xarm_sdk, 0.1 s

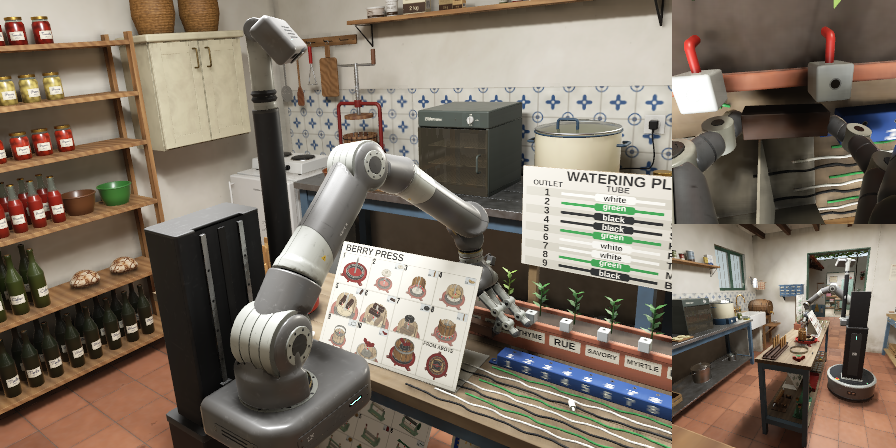R 142 643 75, 9 5 -99, 99 -13 8, 82, tips 0 -52 176, 30 124 157, 0 54 179, -30 126 155. Base. Camera 769 -608 799, -63 72 -30, 76 64 -8
arm.set_servo_cartesian([142.4, 642.9, 75.3, 175.4, -3.6, 82.7])
arm.set_gripper_position(460)
arm.move_thumb(0.0, -51.9, 175.5)
arm.move_index(30.3, 124.4, 157.2)
arm.move_middle(0.0, 53.8, 178.6)
arm.move_ring(-30.3, 126.3, 155.1)
base.move(0.0, 0.0, 0.0)

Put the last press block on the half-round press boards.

arm.set_servo_cartesian([143.1, 643.2, 106.9, 175.3, -2.0, 82.9])
arm.set_gripper_position(378)
arm.move_thumb(0.0, -35.7, 174.0)
arm.move_index(30.3, 128.1, 153.5)
arm.move_middle(0.0, 32.4, 176.5)
arm.move_ring(-30.3, 126.4, 155.0)
base.move(0.2, 0.0, 0.0)
